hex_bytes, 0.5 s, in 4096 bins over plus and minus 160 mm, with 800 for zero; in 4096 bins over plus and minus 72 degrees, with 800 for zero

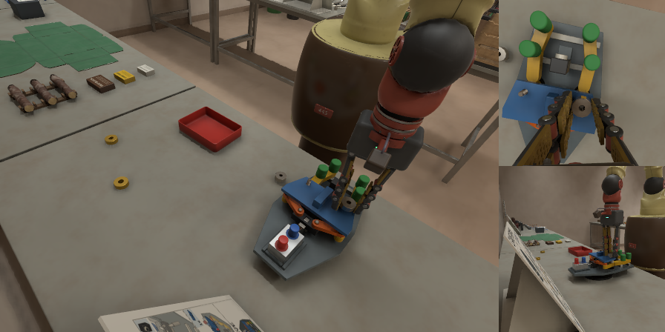R 227 387 316, 0 100 0, 88 0 -48, 28. Base. Camera 504, 6 70 71, 100 -8 0

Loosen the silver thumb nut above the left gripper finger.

8028057F87FE7FF82BAC5800800800
